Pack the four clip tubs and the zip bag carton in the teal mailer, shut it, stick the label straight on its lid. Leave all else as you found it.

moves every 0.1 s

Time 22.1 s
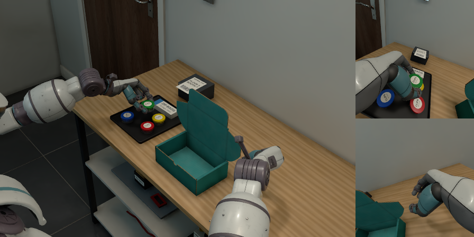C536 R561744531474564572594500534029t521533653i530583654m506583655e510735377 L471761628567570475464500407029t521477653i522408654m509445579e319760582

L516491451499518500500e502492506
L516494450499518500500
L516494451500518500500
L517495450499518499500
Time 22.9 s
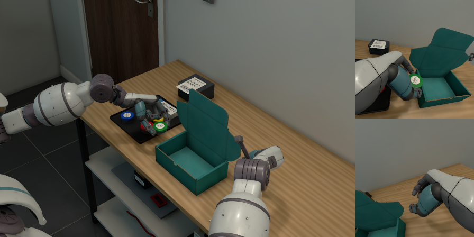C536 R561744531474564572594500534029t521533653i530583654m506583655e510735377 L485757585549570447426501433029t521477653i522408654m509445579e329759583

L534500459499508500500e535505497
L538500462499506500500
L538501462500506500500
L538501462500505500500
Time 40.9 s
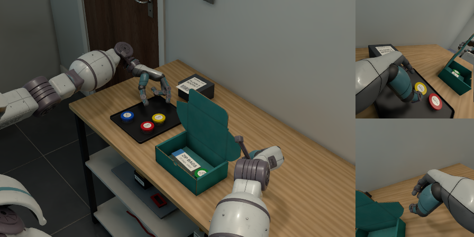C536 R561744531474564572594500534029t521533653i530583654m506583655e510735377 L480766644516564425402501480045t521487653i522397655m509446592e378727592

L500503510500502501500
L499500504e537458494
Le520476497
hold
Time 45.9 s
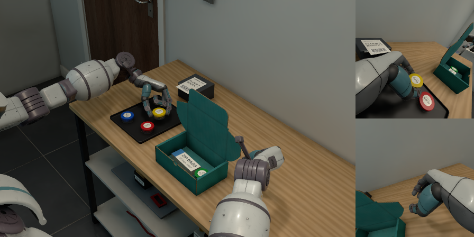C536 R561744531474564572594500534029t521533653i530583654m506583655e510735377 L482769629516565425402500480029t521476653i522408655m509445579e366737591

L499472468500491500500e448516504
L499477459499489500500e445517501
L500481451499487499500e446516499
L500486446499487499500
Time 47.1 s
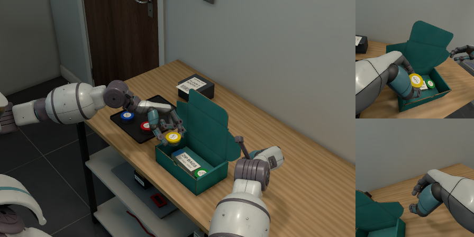C536 R561744531474564572594500534029t521533653i530583654m506583655e510735377 L496757572543564437418500443029t521476653i522408655m509445579e337750589

L538500460500497499500
L533500466
L524501475500498500500
L514500486
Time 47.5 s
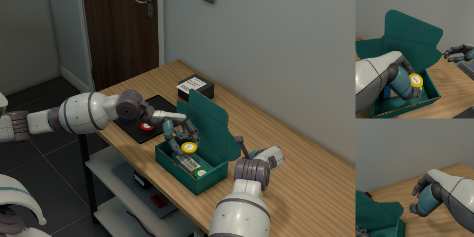C536 R561744531474564572594500534029t521533653i530583654m506583655e510735377 L510757557546564438420500441029t521476653i522408655m509445579e351755584

hold
hold
hold
L500501500
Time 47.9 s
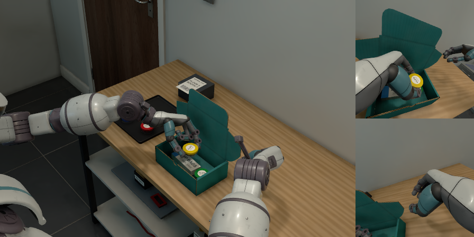C536 R560744531474564572594500534029t521533653i530583654m506583655e510735377 L511756557546564438420500440029t521476653i522408655m509445579e353756584

L503504498
L506507496
L510512493t502490499e508503496
L514516491
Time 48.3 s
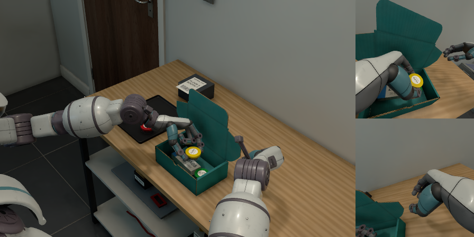C536 R561744531474564572594500534029t521533653i530583654m506583655e510735377 L514760555546564438420500440029t521476653i522408655m509445579e355757583

L516518490
L515519490
L512517491501499500500
L508516493
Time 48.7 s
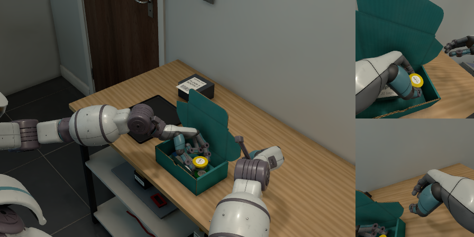C536 R561744531474564572594500534029t521533653i530583654m506583655e510735377 L519767551546564438420500440029t522475653i522408655m509445579e360760579

L505515495
L504514496
L503511497
L502508498t500493499i501507499
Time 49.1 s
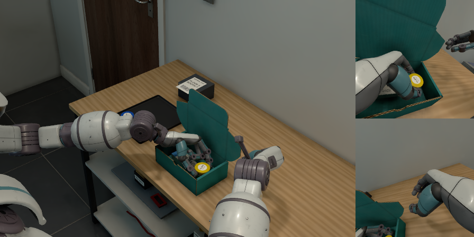C536 R561744531474564572594500534029t521533653i530583654m506583655e510735377 L521773549546564439420500440029t522475653i522408655m509445579e361763576

Lt500498500i500503500
Lt500501500i500499500
hold
Lt500501500i500499500
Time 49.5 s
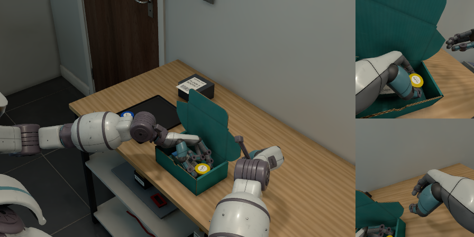C536 R561744531474564572594500534029t521533653i530583654m506583655e510735377 L521773549546564439420500440031t522477654i521406655m509445579e361763576

Li500499500
Lt501503500i500497500
Lt500507500i500493500m500501504
Lt500506500i500495500m500501508
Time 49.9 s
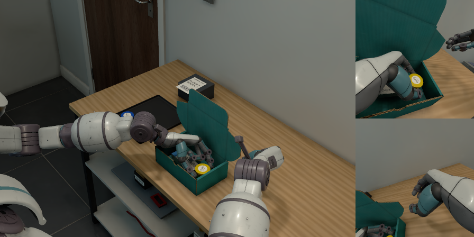C536 R561744531474564572594500534029t521533653i530583654m506583655e510735377 L521773549546564439420500440036t522480654i521403655m509445580e361763576

Lt499503500i500498500m500502509
Lm500500508
Lm500500506
hold
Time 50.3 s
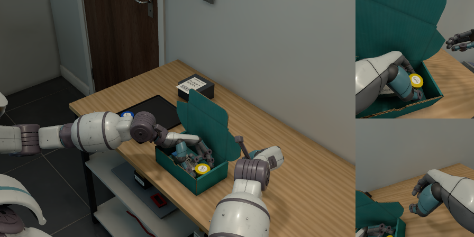C536 R561744531474564572594500534029t521533653i530583654m506583655e510735377 L521773549546564439420500440039t521483654i521401655m509446592e361763576

hold
L499496501m500499501
L497490503
L493482507m500500501
L488476509e491487513
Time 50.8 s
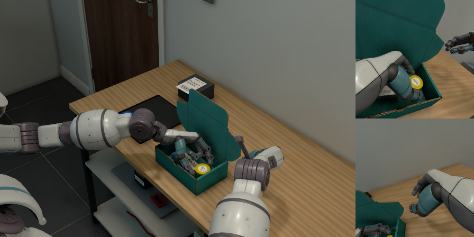C536 R561744531474564572594500534029t521533653i530583654m506583655e510735377 L520771550546564439420500440040t521483654i521401655m509445593e360762577

L482471512
L476469514t500502500i500498500
L471475519t500504500i500496500
L469481525
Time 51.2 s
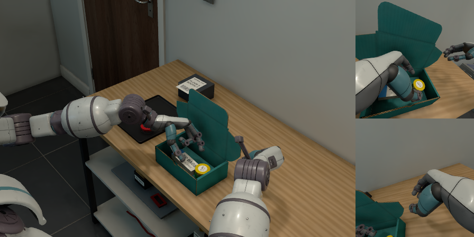C536 R561744531474564572594500534029t521533653i530583654m506583655e510735377 L512759555547564439420500439040t521484654i521400655m509446593e352756584

L467490532499499500500
L465495537499498500500e461486512
L463500539500498500500e459485512
L463498540500498500500
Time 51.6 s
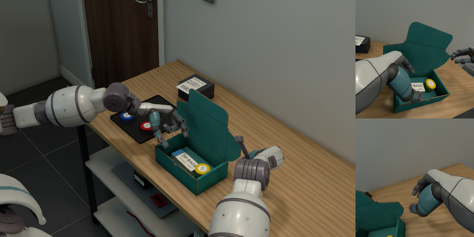C536 R561744531474564572594500534029t521533653i530583654m506583655e510735377 L498755569548564440422500438045t521487654i521397655m509446593e337751589

L463501539500498501500
L465500540500497500500
L467505541500494500500
L469508542500492501500
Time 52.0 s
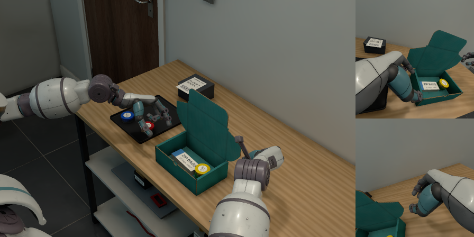C536 R561744531474564572594500534029t521533653i530583654m506583655e510735377 L482756588551564443426500433045t521487654i521397655m509446593e321746591

L470511542500491501500e468488500
L471512543500490500500e469488500
L471514543501489500500
L472514543501489501500
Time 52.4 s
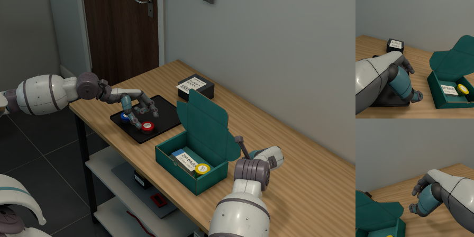C536 R561744531474564572594500534029t521533653i530583654m506583655e510735377 L470761606559565451436500423045t521487654i521397655m509446593e308742590

L472512542501489501500
L474512540500490500500
L479509532500492500500
L486507522500494500500
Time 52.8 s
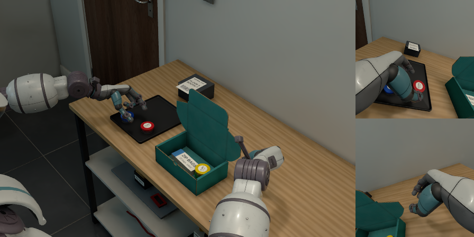C536 R560744531474564572594500534029t521533653i530583654m506583655e510735377 L459766623564565459447500415045t521487654i521397655m509446593e299739589

L493503510
L498501503
hold
hold
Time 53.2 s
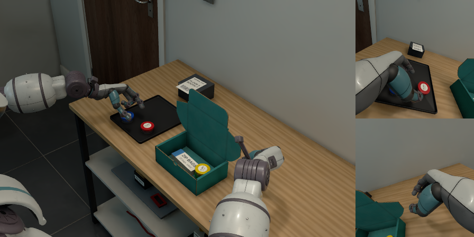C536 R561744531474564572594500534029t521533653i530583654m506583655e510735377 L457767626565565461449500414045t521487654i521397655m509446593e298739589

L503504498
L507508495
L512514492
L515517490e513512497
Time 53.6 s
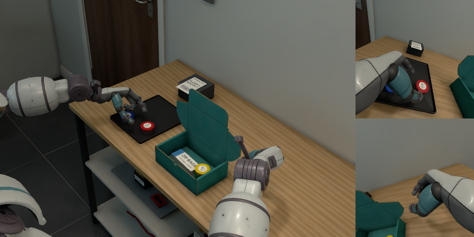C536 R561744531474564572594500534029t521533653i530583654m506583655e510735377 L460769624565565461449500414045t521487654i521397655m509446593e300741588

L516518489e514513497
L515516490e513514496
L514516491e513514496
L512512493
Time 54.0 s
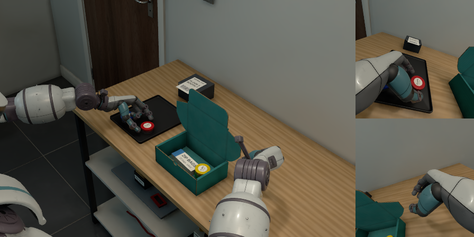C536 R561744531474564572594500534029t521533653i530583654m506583655e510735377 L467777619565565461449500414045t521487654i521397655m509446593e306747587

L509509495
L506507497501499501500
L503504498
L501501499500500500500
